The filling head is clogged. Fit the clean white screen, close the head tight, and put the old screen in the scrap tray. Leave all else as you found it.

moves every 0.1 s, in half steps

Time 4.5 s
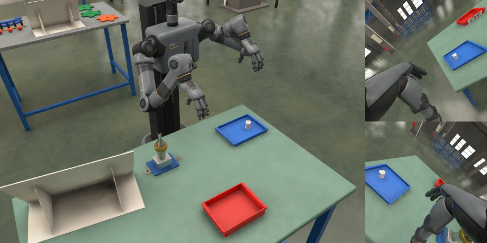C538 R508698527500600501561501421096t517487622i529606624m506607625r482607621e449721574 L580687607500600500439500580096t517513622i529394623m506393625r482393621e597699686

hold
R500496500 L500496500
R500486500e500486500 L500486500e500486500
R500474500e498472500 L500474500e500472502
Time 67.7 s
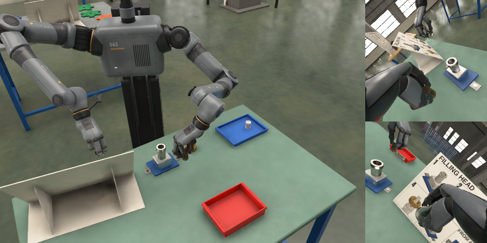C538 R410699466500600500555500416023t517525623i525566624m506564624r486543557e334598521 L494701458500600500593500537017t516472623i525438625m506438624r487458557e542676547

L582518431500470498500r500498499
L582520433498470498500
L582522433498472498500
L582526433498472498500
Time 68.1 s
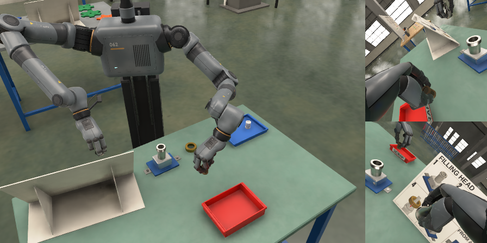C538 R410699466500600500554500416023t517525623i525566624m506564624r486543557e334598521 L512706443500600501583500556017t517472623i525438625m506438624r486457556e541673542

L582526431498470498500
L582528433498470498500
L578530435498472498500
L573530438498474498500
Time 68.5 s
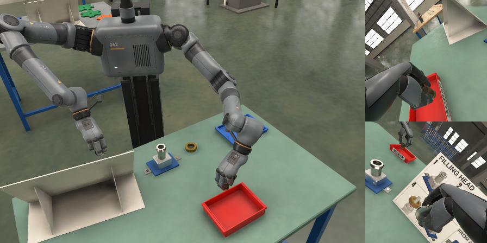C538 R410699466500600500554500416023t517525623i525566624m506564624r486543557e334598521 L529712429500600501569500573017t517472623i525438625m506438624r486457556e538669533

L562526448498478498500
L547518462498484498500
L527510476498490498500
L511502491
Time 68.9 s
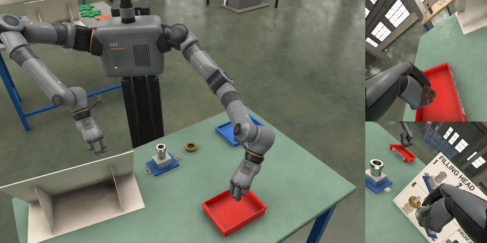C538 R410699466500600500554500416023t517525623i525566624m506564624r486543557e334598521 L538716421500600500561500579017t517472623i525438625m506438624r486457556e533664524

hold
hold
hold
L500512500
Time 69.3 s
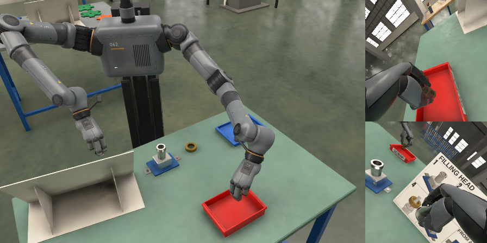C538 R410699466500600500554500416023t517525623i525566624m506564624r486543557e334598521 L538716421500600500561500579017t517472623i525438625m506438624r486457556e533664524

L500524500
L500536500
L500542500
L500538500
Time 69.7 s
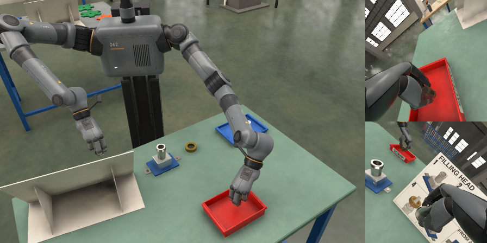C538 R410699466500600500554500416023t517525623i525566624m506564624r486543557e334598521 L538723421500600500561500579017t517472623i525438625m506438624r486457556e531665523

L500528500
L500514502
L500504502500498498500
hold
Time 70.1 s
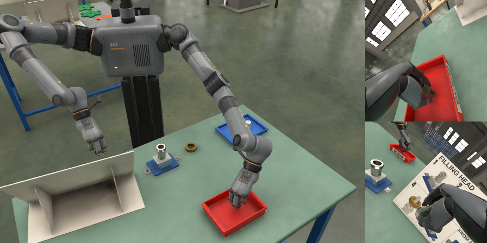C538 R410699466500600500554500416023t517525623i525566624m506564624r486543557e334598521 L538727421501600500560500580017t517472623i525438625m506438624r486457556e529665522

L500500500500500500500
hold
hold
hold
L500504502
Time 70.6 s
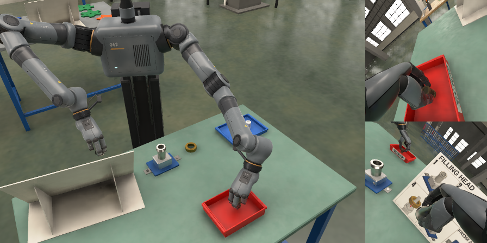C538 R410699466500600500554500416023t517525623i525566624m506564624r486543557e334598521 L538727421501600500560500580017t517472623i525438625m506438624r486457556e529665522

L500508502
L500510500
L500510498
L500510500
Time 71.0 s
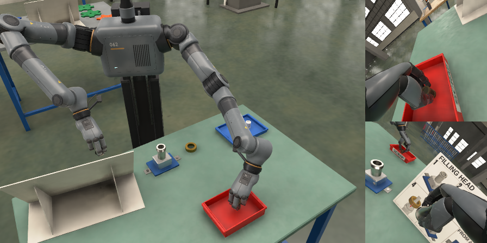C538 R410699466500600500554500416023t517525623i525566624m506564624r486543557e334598521 L538729421500600500560500580017t517472623i525438625m506438624r486457556e528665521

L500510502
L500510502
L500512502
L500500500
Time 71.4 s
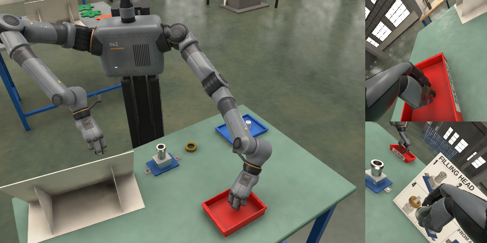C538 R410699466500600500555500416023t517525623i525566624m506564624r486543557e334598521 L538730421500600499560500580017t517472623i525439625m506438624r486457556e527665521

hold
Ri499491497m500491497
hold
hold
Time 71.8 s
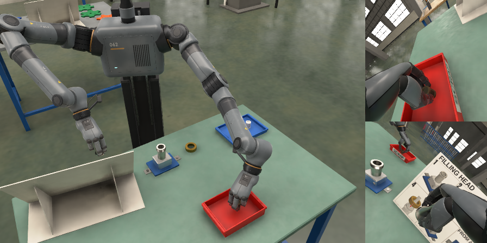C538 R410699466500600500555500416023t517525623i525565624m506564624r486543557e334598521 L538730421500600500560500580017t517472623i525439625m506438624r486457556e528665521

hold
Lt502489497i500506498m500505498
Lt500498500i500501500m500501500
Lt500501500i500499500m500499500
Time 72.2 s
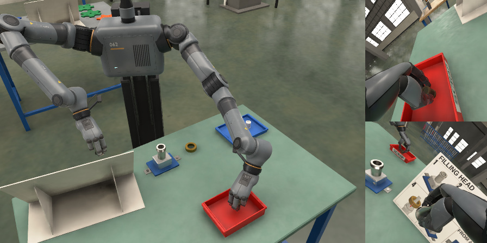C538 R410699466500600500554500416023t516525623i525565624m506564624r486543557e334598521 L538730421500600500560500580018t517472624i525438625m506438624r486457556e528665521

Lt500501500i500498500m500498500
Lt500501500i500498500m500498500
Lt500502500i500497500m500497500
Lt500507500i501490500m500492500r500501503
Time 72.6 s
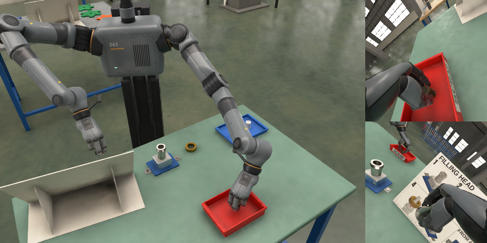C538 R410699466500600500554500416023t516525623i525565624m506564624r486543557e334598521 L538730421501600500560500580023t517474624i525436625m506435625r486457556e528665521

Lt500512500i501486500m500487500r500501505
Li501488500m500488500r500501505
Lt500506500r500501505
Lr500501505
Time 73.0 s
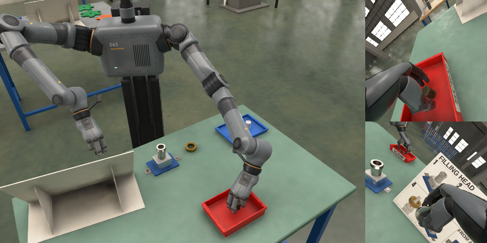C538 R410699466500600500554500416023t516525623i525565624m506564624r486543557e334598521 L538730421500600500560500580047t517485624i526422625m506422625r487458562e528665521

Lr500501504
Lr500501503
hold
hold
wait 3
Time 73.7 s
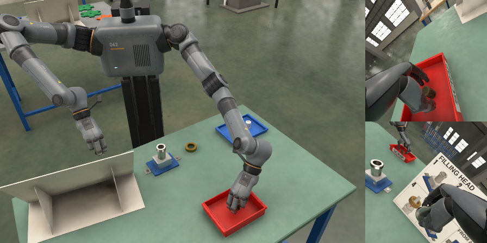C538 R410699466500600500554500416023t516525623i525565624m506564624r486543557e334598521 L538730421500600500560500580049t516486624i526421625m506421625r487460566e528665521

L500492502
L500476502
L503460510
L508450531500500502500
